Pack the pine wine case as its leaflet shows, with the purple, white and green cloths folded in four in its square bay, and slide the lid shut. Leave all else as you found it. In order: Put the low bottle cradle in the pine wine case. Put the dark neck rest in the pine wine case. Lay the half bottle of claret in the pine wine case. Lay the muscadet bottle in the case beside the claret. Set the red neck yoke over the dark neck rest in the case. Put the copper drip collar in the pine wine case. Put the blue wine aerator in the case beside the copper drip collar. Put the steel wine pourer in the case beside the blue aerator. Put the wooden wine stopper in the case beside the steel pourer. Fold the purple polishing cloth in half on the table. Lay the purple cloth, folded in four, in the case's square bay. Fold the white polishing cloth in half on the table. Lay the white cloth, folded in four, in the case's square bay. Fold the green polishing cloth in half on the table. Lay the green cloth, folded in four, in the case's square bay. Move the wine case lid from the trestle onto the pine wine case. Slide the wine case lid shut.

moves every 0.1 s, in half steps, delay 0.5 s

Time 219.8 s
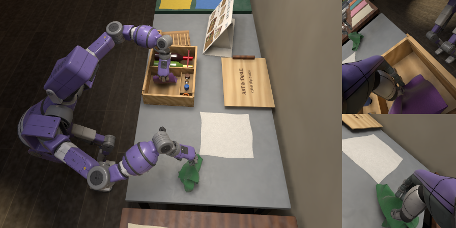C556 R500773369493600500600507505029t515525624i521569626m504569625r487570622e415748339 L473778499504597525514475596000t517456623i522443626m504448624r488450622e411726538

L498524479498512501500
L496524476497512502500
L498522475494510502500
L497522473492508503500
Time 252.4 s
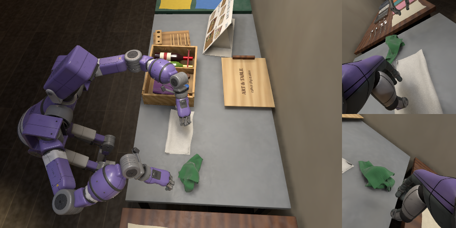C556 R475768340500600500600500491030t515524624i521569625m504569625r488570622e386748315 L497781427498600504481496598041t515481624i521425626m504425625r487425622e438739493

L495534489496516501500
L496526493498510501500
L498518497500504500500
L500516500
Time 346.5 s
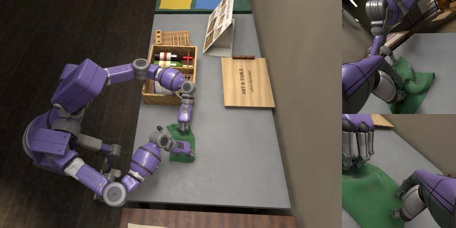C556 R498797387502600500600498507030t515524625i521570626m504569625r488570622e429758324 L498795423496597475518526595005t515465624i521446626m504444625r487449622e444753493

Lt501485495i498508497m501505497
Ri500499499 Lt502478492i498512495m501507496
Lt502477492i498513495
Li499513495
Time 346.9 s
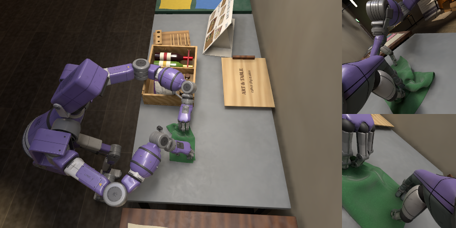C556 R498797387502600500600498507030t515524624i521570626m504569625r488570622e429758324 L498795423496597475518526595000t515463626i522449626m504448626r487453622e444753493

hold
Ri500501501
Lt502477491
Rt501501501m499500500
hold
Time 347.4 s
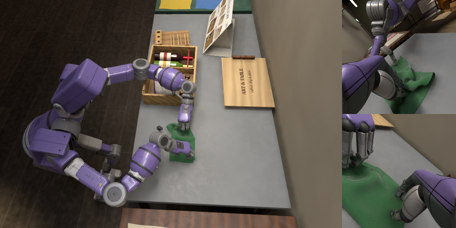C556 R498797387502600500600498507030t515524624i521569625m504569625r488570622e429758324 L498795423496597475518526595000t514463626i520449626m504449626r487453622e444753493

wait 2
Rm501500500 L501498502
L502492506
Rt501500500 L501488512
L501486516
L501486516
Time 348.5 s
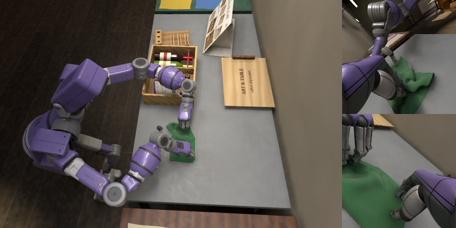C556 R498797387502600500600498507030t515525625i521569626m504569625r488570622e429758324 L498792425496597475518526595000t515463626i522449626m504449626r487453622e444752494

Rt501500499
hold
hold
Rt501499500 L502498503503498501500
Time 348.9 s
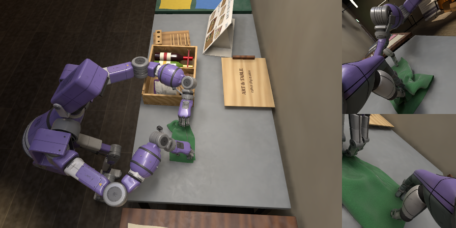C556 R498797387502600500600498507030t515525625i521569626m504569625r488570622e429758324 L498791428496597475518526595000t515463626i522449626m504449626r487453622e444751495

L504494507506496501500
L508492509509492499500
L509490511513490498500
L509488513513490498500
L511488512513490498500
Rt500500501i500500499m499500500 L509490511511490498500e499476506
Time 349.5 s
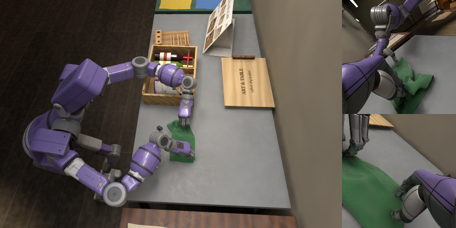C556 R498797387502600500600498507030t515524624i521569626m504569625r488570622e429758324 L499791428496597476517524595000t515463626i522449626m504449626r487453622e444751495

L506492508508494497500
hold
hold
R501504497t498499500i500500501m500501500
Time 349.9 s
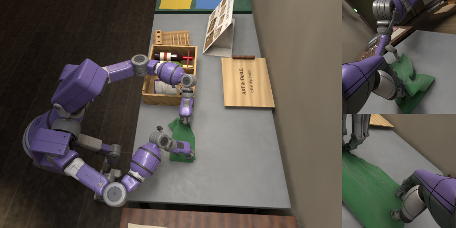C556 R498797387502600500600498507030t516524624i521569626m504569625r488570622e429758324 L501788431498599486510514599000t515463626i522449626m504449626r487453622e444747496

hold
Rt497498500 L501502502501500502500
Rm501500500 L503506501503500501500
Rt496498500 L503512501
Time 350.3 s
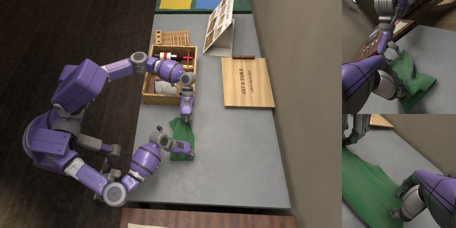C556 R498797387502600500600498507029t517525625i521569625m503569625r488570622e429758324 L502787432500599489507511599000t515462626i522449626m504449626r487453622e443744497

L507518503504502499500
Rt496498500 L507522503507504500500
Rt496498500 L507524503507504500500
L507524503506502498500
L507520503504502499500
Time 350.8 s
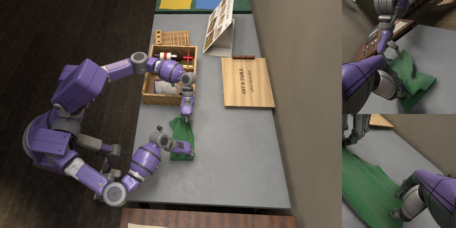C556 R498797387502600500600498507029t517525624i521569626m504570625r488570622e429758324 L502788432500600490507510599000t515462626i522449626m504449626r487453622e444745496

Rm499500500 L506514501503502501500
L503508501
hold
hold
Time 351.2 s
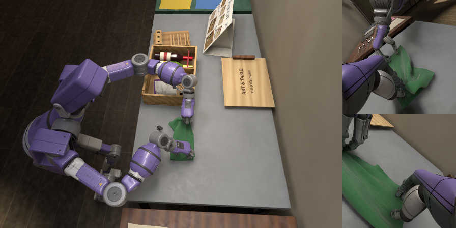C556 R498797387502600500600498507030t515524624i521569626m504570625r488570622e429758324 L504793433500600495509505599000t515462626i522449626m504449626r487453622e445746493

Lt502478492
Lt501484494i498508497m500503497r500497500
Rt498498500 Lt501496497i499498499m500495498r500491500
Rm501500500 Lt500505499i499490500m500490499r500489500
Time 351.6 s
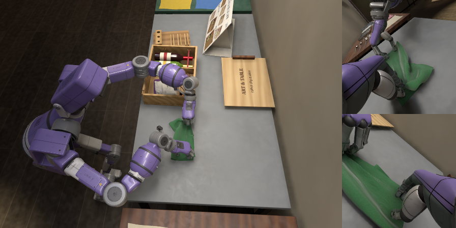C556 R498797387502600500600498507030t514524624i521569626m503569625r488570622e429758324 L504795433500600496510504599000t515462626i522449626m504449626r487453622e446747492

Lt500507499i500489499m500490499r501491500
Lt500508500m500492500r500492500
Rt499499500 Lt500504500i500497499m500497500
Lm500500501
Rt500499501 Lt500503500i500498500m500497500r500495500
Rt500500501 Lt500505500i500495500m500495500r500494500
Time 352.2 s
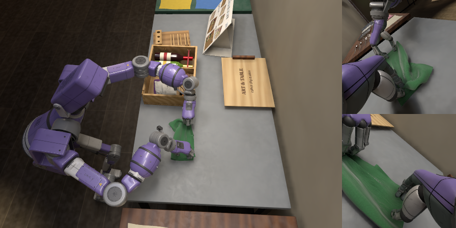C556 R498797387502600500600498507030t514524624i521569626m504569625r488570622e429758324 L504795433500600496510504599005t515463624i521443626m504442625r487444622e445747492

Rt501500501m500499501
hold
Rm499500500 Lt500503500i500497500m500498500r500497500
L500498500m500498500r500498500
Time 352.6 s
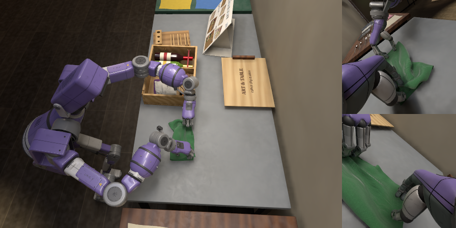C556 R498797387502600500600498507031t514524624i521569626m504569625r488570622e429758324 L504795433500600496510504599017t515469624i521438625m504437625r487438622e445747492

Rt501500499 L500494500
L501488502
L502482499
Rm501500500 L502472499
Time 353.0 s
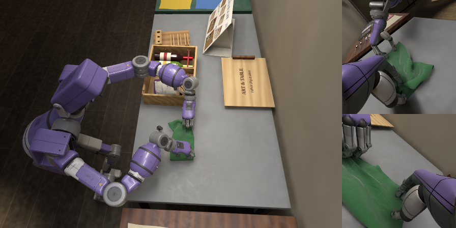C556 R498797387502600500600498507030t514524625i521569626m504569626r488570622e429758324 L504795433500600496510504599028t515474624i521432625m504432625r487431622e445747492

Rt501500500 L500462500
L496458501
L491464501
L494476502e497482507
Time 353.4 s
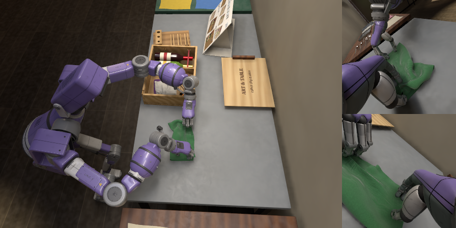C556 R498797387502600500600498507030t514524624i521569626m503569625r488570622e429758324 L504793433500600496510504599030t515475624i521431625m504431625r487430622e446746492

Ri499501499
Rm500501500
hold
Rt502500500
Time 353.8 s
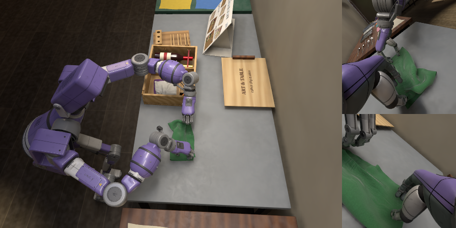C556 R498797387502600500600498507030t515524624i521569626m504569625r488570622e429758324 L503784433500600496510504599030t515475624i521431625m504431625r487430622e445742493

Rt501505500i501499500m500499500r500495500 L499500498t500499500i500501500m500501500r500501500
Rt501511498i500495499m500497499 L493500497502500499500t501496500
Rt501518495i500491498m500495498 L486502497t500498500m500502500r500503500
Rt501514496m500495499r500497500 L477504498503498501500t500499500m501500500
Rt500505499i500497500m500497500 L471504496504498499500t501495499i500503500m500502500r500505500
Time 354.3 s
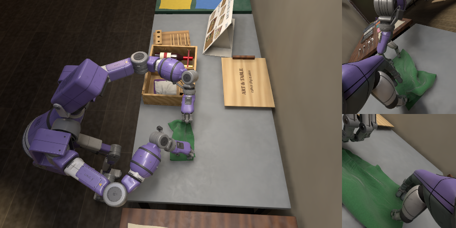C556 R498797386502600500600498507031t515524624i520570625m504569625r488570622e429758324 L503783433500600496510504599030t515475624i521431625m504431625r487430622e445741493

Rt500496502i500501501r500498500 L461504492504498499500t500497500m500504500
Rt499493503r500498500 L454506492506498501500i500503500r500506500
R500502500m500500501r500497500 L452508493506498501500t500498501i500503500m500505500
Rt499496501i500501501 L453508491506498498500i500506500m500505500r500506500e485488524
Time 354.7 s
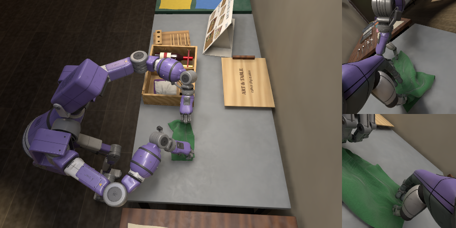C556 R498798387502600500600498507010t516539620i520562623m504565624r488565622e429759324 L500784433500600498510502600026t515473624i521431625m504432625r487433622e444741496

Rt500496501r500498500 L456516491504498499500t500497500i500503500
Ri500501501 L465526494503498501500t500496500i500504500m500505500r500504500
R500504500m500499500r500499500 L479534497503498501500t500495500i500504500m500504500r500502500
L494532499m500504500
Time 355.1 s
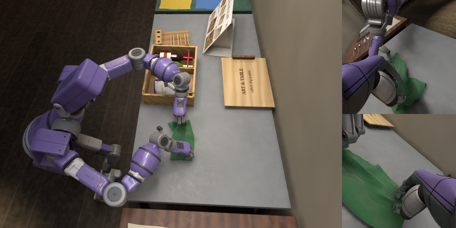C556 R498798387502600500600498507013t516535623i520563624m504564624r488562622e429758324 L491785432500600502508498600019t515470624i521435625m504436625r487439622e440740502

L500526500t500497500i500504500
Rr500499500 L500518500t500496499i500501500
Rt500497501 L500518500t499499500i500501500
L500518500t500496499i500501500m500501500r500504500
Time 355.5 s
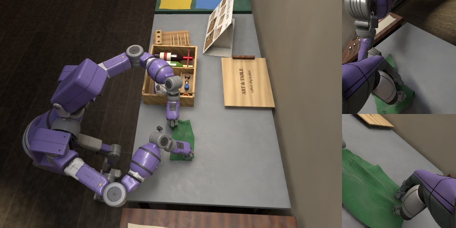C556 R499797387502600500600498507015t515533623i520563625m504564625r488560622e428758324 L483790430501600505506495600010t515466624i521440625m504442625r487443622e438741506

L500514500t501492497i500504498m500502499r500505500
L502510499t501487495i500507497m500504498
Lt501491497i500505498m500503499
L500502500
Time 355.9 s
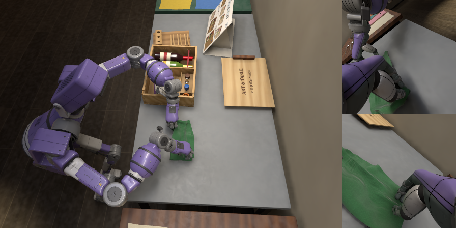C556 R499797387502600500600498507015t515533623i520563625m504563625r488559622e428758324 L483795430501600505506495600003t515462624i521443625m504444625r487444622e438743506

Lt501492497i499507498m500501500r500501500
Lt501493497i499506498
Lt501496499i499505499
L502502503t501499500i500503499m500499500
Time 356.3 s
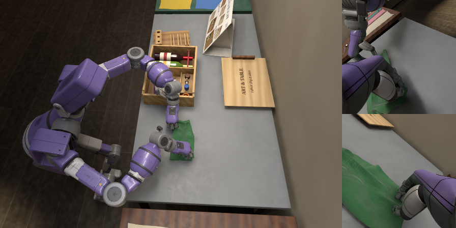C556 R499797387502600500600498507015t516533623i520563625m504563625r488559622e428758324 L483797430501600505506495600000t515457622i521444625m504448624r487448622e438744506

L502502506t501501501i500501500
L502500511t501501501i500501500m500499501
L504500514t500502501i500501500
L504502514t500502501r500501500
L504502514i500501500
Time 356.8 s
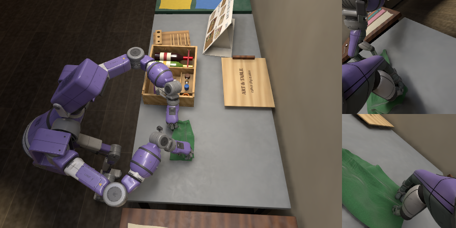C556 R499797387502600500600498507015t516533623i520563625m504563625r488559622e428758324 L483797431501600505506495600000t515455622i521446625m504447624r487449622e438744506

L504502514t500502501
L503502515r500501500
L503502515
L506502516
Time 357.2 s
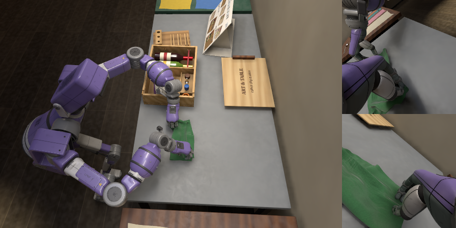C556 R499797387502600500600498507015t516533623i520563625m504563625r488559622e428758324 L484797433501600505506495600000t515457623i521445625m504447625r487449622e437744507

R500506500 L506502516r500501500
L504502514
L504502514e498494504
L504500514
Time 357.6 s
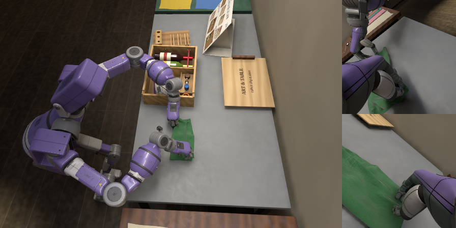C556 R499797387502600500600498507015t516533623i520563625m504563625r488559622e428758324 L484797436501600505506495600000t514458624i521446625m504447625r487450622e436745508

L503502512
L503502508
hold
L501502502
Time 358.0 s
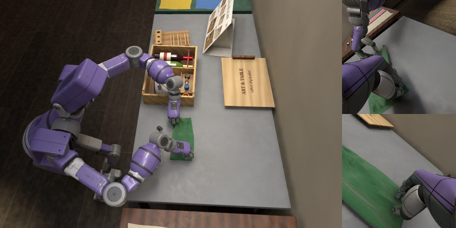C556 R499797387502600500600498507015t516533623i520563625m504563625r488559622e429758324 L485797439501600505506495600000t514458624i521446625m504447625r487451622e435744509

Lm500501500
hold
hold
R500504500m500500501 L501500497
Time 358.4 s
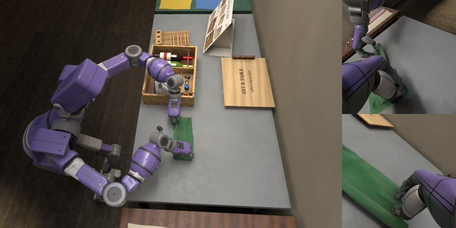C556 R499797387502600500600498507015t516533623i520563625m504563625r488559622e429758324 L486797441501600505506495600000t514458624i521446625m504447625r487451622e435744510

R500500500i501502501m500501501r500502500 L499496496t501501500
R500496500t499496501i501503501m500502501r500505500 L499492496t501503500i500498500m500498500r500497500
R500490500t499495501i500503500m500504500r500508500 L501486497t501503500m500497500r500494500
R500478500t500494501i500505500m500506500r500509500 L502480499t500509500i500493500m500491500r501492499
R499470498t500495500 L502476499t500504500i500498500m500496500r500493500
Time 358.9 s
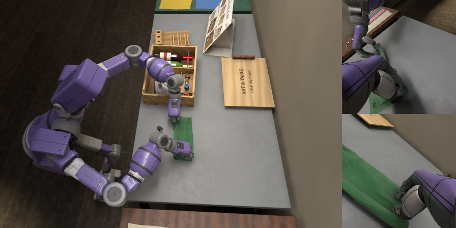C556 R499797387502600500600498507015t516533623i520563625m504563625r488559622e429758324 L486797441501600505506495600000t514458624i521446625m504447625r487451622e435744510

R497470488500498500500 L504478492498500501500t500508500i500493500m500492500r500490500
R492472474501496502500 L507482486t500503500i500497500m500497500r500494500
R488464457501494504500e480476466 L514478478498500501500t500508500i500492500m500492500r500491500
R485454445499492506500e475468459 L520472472496500501500t500503500i500497500m500498500r500497500
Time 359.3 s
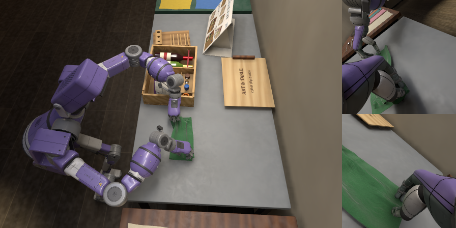C556 R499795386502600500600498507024t515527625i521567625m504567625r488566622e429757324 L486794440501600505506495600003t515462624i521443625m504444625r487446622e435743510

R483450442499490506500 L522468468494500499500t500508500i500493500m500493500r500492500
R481454443501490504500 L521470470496500501500t500503500i500497500m500497500r500497500
R486460454499494503500 L517476475t500508500i500492500m500492500r500492500
R491470465499496503500 L512484482497500499500t500509500i500491500m500491500r500491500
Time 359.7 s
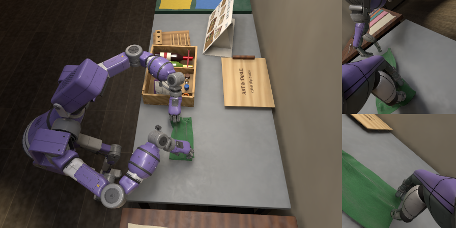C556 R497788381500600500600500510030t515524624i521569626m504570625r488570622e427754319 L488790438500600504506496600017t515469624i521437625m504437625r488437621e437742507

R496484483 L506492491
hold
hold
hold
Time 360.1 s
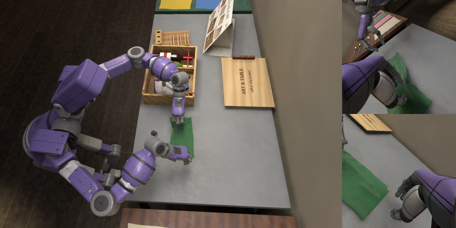C556 R493778369498600500599502516030t515524624i521569626m504570625r488570622e421749311 L492783431500600501507499600029t515475624i521431625m504431625r488430622e441740501

L503504493
L504506485e505496489
L506510477e509496482
L509514470500498500500t500501500i500499500m500499500r500499500
L511520462
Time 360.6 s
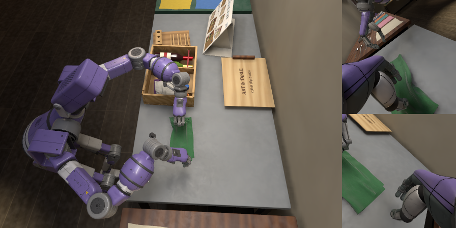C556 R493776367497600500598503517030t515524624i521569626m504570625r488570622e420748310 L493782430500600500506500600045t515483624i521423625m504423625r488422622e441740500

L511522455497498499500
L511522452497496499500
L513524455
L509528467
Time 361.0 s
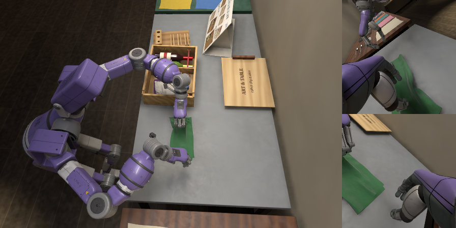C556 R493776367497600499598503517030t515524624i521569626m504570625r488570622e420747310 L494784425500600500506500600045t515483624i521423625m504423625r488422622e443740496

L506530479
R500500500 L503526491e501506494
L501520497
L500514500
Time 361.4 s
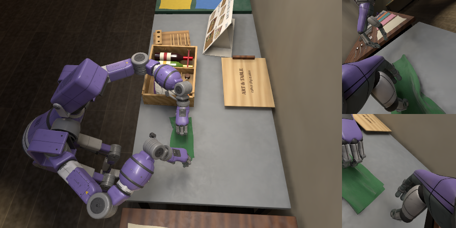C556 R493776367497600499598503517030t515524624i521569626m504570625r488570622e420747310 L497789415500600499504501600047t515484624i521422625m504422625r487422622e447742489

L500514500
L500512500500498500500
L500510500
hold
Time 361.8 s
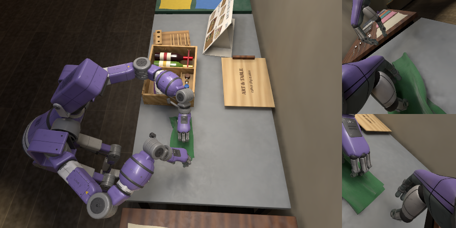C556 R493776367497600499598503517030t515524624i521569626m504570625r488570622e420748310 L498795412500600499504501600047t515484624i521422625m504422625r487422622e448745486

Lt500501501
Lm500499501
hold
Lt501500500r500502500
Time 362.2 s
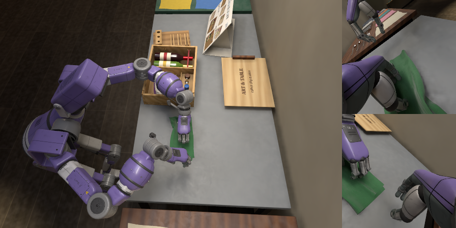C556 R493776367497600500598503517030t515524624i521569626m504570625r488570622e420748310 L498797412500600499503501600047t515484624i521422625m504422625r487422622e448746486

Lt501494499i500503500m500502500r500506500
Lt501489498i500506499m500503499
Lt501487498i500507499m500504499
Lt501489498i500507499m500504499r500503500
Lt500495500i500504500m500503500r500503500
Lt500500501r500504500
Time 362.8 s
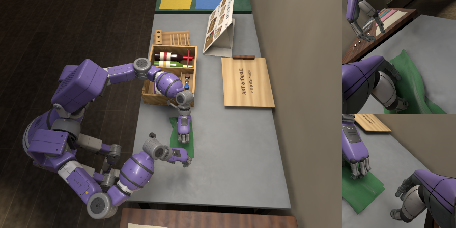C556 R493776367497600500598503517030t515524624i521569626m504570625r488570622e420748310 L498797412500600499503501600047t515484624i521422625m504422625r488422622e448746486

Lt499503501i500500501m500502501
Lr500503500
Lt499504501r500500501
Lt500506501i500497500m500499500r500496500
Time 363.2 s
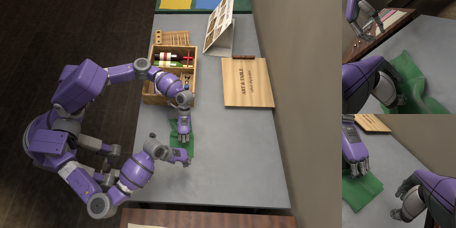C556 R493776367497600500598503517030t515524624i521569626m504570625r488570622e420748310 L498797412500600499503501600028t516471622i521429624m504426624r488428622e448746486

Lt500507501i500496500m500498500r500494500
Lt500507500
Lt500506501i500497501m500498501r500497500
Lt500504501i500499501m500500501r500501500
Lt500500501m500499500r500503500
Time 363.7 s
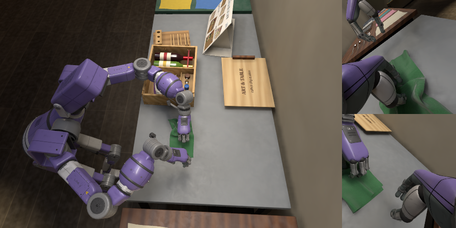C556 R493776367497600500598503517030t515524624i521569626m504570625r488570622e420748310 L498797412500600499503501600029t515473624i521430625m504429625r488432622e448746486

Lt500493499i500503499m500502499r500506500
Lt501488498i500505499m500503499r500505500
Lt501491498i500504499
Lt500497499i500501500r500502500
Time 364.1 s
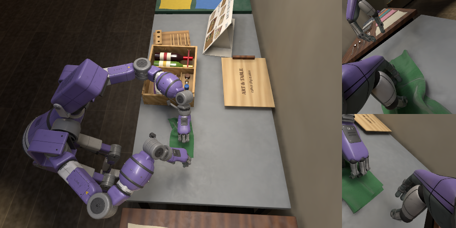C556 R493776367497600500598503517030t515524624i521569626m504570625r488570622e420748310 L498797412500600499503501600038t515480624i521427625m504427625r488426622e448746486

Lt500501500
Lt500503501r500500499
Lt500504502i500500501m500501501r500497500
Lt500497500i500502500m500501500r500501500
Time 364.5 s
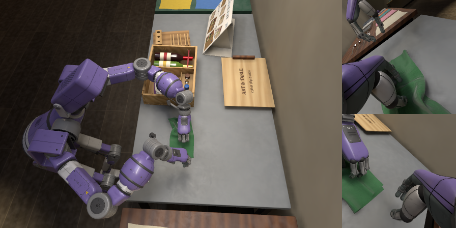C556 R493776367497600500598503517030t515524624i521569626m504570625r488570622e420748310 L498797412500600499503501600028t515473624i521430625m504429625r488432622e448746486

Lt501488497i500507498m500504499r500502500
Lt501486496i500508498m500505499r500505500
Lt500493499i500504500m500503500
Lt500501501
Lt499505502i500499501r500502500
L500502500r500503500
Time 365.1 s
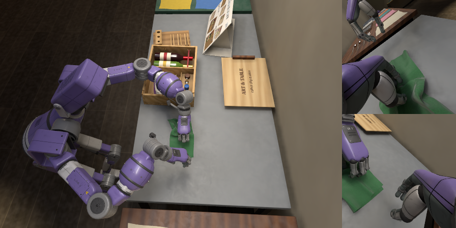C556 R493776367497600500598503517030t515524624i521569626m504570625r488570622e420748310 L498797412500600499503501600023t516469623i521433625m504431625r488433622e448746486

Lt499504501
Li500498501
Lt500503501m500500501
hold
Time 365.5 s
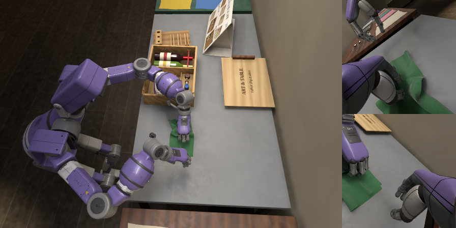C556 R493776367497600500598503517030t515524624i521569626m504570625r488570622e420748310 L498797412500600499503501600012t516463622i521437624m504434624r488436622e448746486

Lt500498500i500501500m500501500
Lt501493498i500503499m500503499r500501500
Lt501487496i500507498m500505499
Lt502484494i499509497m500506498
Lt501487495r500501500
L500500500t501491497i499506498m500503499r500502500
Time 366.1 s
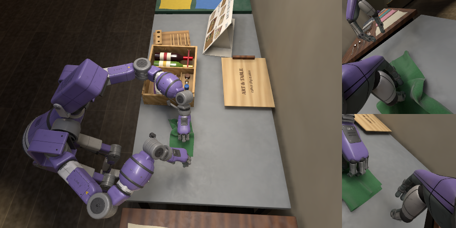C556 R493776367497600500598503517030t515524624i521569626m504570625r488570622e420748310 L498797412500600499503501600017t515467624i521437625m504435625r488439622e448746486

hold
Li500507498m500502500
Lt501491497r500501500
Li500508498m500502500r500501500
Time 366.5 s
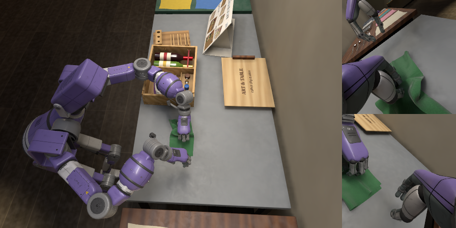C556 R493776367497600500598503517030t515524624i521569626m504570625r488570622e420748310 L497798412500600499503501600000t516456620i520442623m504440623r488440621e448746486

Li500509498r500502500
Lt501490496m500503500r500502500
Li500510497r500502500
Lt501489495r500502500
Lt501488495m501503499
Li499510496
hold
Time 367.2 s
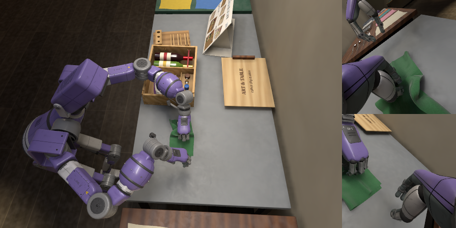C556 R493776367497600500598503517030t515524624i521569626m504570625r488570622e420748310 L498797412500600499503501600000t516455621i521442625m504444624r488444622e448746486

L500500500r500501500
L500494500
L500486500
L500478500
L500470500
L500464500
L500464500
